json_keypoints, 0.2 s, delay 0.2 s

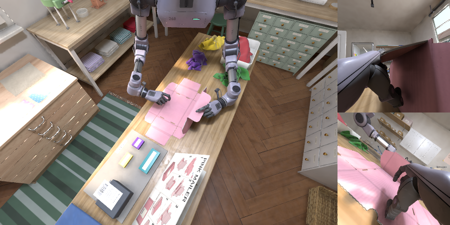R 332 -97 826, 11 54 -83, 15 82 56, 33, tips 15 13 111, 24 79 112, 5 44 75, -11 40 66, -27 38 59. L 423 109 880, 23 -83 -50, -65 26 -72, 53, tips 16 -12 112, 28 -118 105, 5 -43 73, -11 -41 66, -27 -38 59. Base. Camera 887 -11 1669, -49 -6 -87, -8 100 -2
{"right": {"points": [319.1, -162.0, 925.6, 328.2, -118.5, 811.0, 336.3, -74.8, 840.7], "thumb": [15.5, 13.1, 110.8], "index": [23.8, 79.4, 112.2], "middle": [5.0, 43.7, 74.6], "ring": [-11.3, 39.6, 66.1], "little": [-27.1, 37.8, 59.4]}, "left": {"points": [396.1, 209.2, 940.2, 399.8, 118.4, 853.8, 447.0, 99.7, 906.4], "thumb": [15.9, -11.9, 111.5], "index": [27.6, -117.5, 105.3], "middle": [5.0, -42.5, 73.0], "ring": [-11.4, -40.6, 65.9], "little": [-27.0, -37.6, 59.4]}, "base": [0.0, 0.0, 0.000]}

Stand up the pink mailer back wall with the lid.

{"right": {"points": [317.5, -165.8, 912.3, 325.8, -120.8, 797.2, 334.5, -71.8, 833.4], "thumb": [12.8, 4.7, 109.8], "index": [23.8, 79.9, 112.6], "middle": [5.0, 43.7, 74.7], "ring": [-11.2, 39.7, 66.0], "little": [-26.7, 37.6, 60.1]}, "left": {"points": [395.9, 205.5, 921.1, 406.6, 115.4, 839.1, 439.3, 102.9, 870.7], "thumb": [15.9, -13.6, 110.6], "index": [22.8, -70.6, 110.0], "middle": [5.0, -43.5, 75.0], "ring": [-11.3, -40.7, 66.0], "little": [-27.1, -36.8, 59.4]}, "base": [0.1, 0.0, 0.000]}
